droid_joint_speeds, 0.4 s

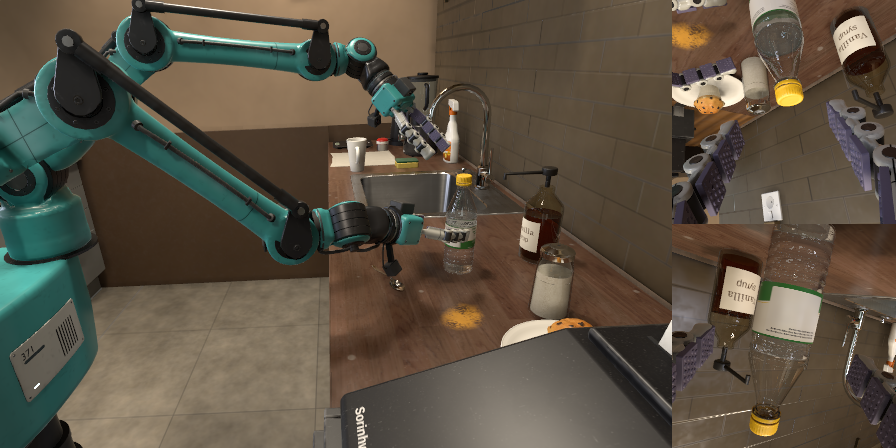R joints -15 64 133 51 27 -55, 861 144 120, 77 58 -28, -60 80 0, 104. L joints 12 50 97 37 62 -59, 858 219 271, 57 -42 -70, 60 80 0, 70. Torso joints 229. Camera 643 -646 447, 0 93 -36, 100 -2 -4

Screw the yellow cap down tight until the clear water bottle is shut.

[0.03, -0.12, 0.10, 0.03, 0.02, -0.04, 0.10, 0.04, -0.13, 0.02, 0.01, 0.02, -0.03, 0.39, 0.000]
